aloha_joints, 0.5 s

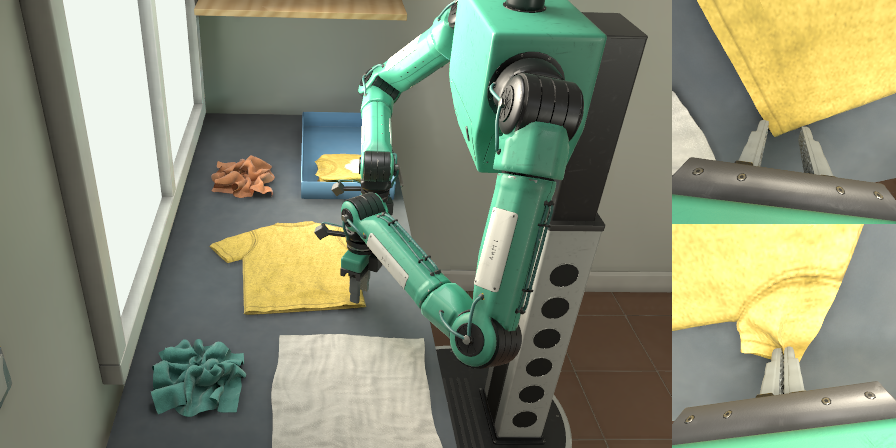R joints 35 38 -90 122 -144 85 -100, 295 -117 794, -1 0 -100, 10 -99 0, 2. L joints 10 27 -52 119 25 -103 31, 340 113 812, -1 1 -100, -47 -88 0, 38. Torso joints 757. Base. Camera 460 1300 1782, -4 -83 -55, -100 3 3
[0.168, 0.475, -0.905, 2.082, 0.439, -1.795, 0.534, 0.35, 0.615, 0.669, -1.564, 2.134, -2.517, 1.488, -1.738, 0.02, 0.757, 0.000, 0.000, 0.000]

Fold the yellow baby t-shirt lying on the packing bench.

[0.235, 0.535, -0.978, 2.091, 0.502, -1.751, 0.283, 0.35, 0.613, 0.668, -1.566, 2.129, -2.518, 1.484, -1.739, 0.03, 0.756, 0.000, 0.000, 0.000]
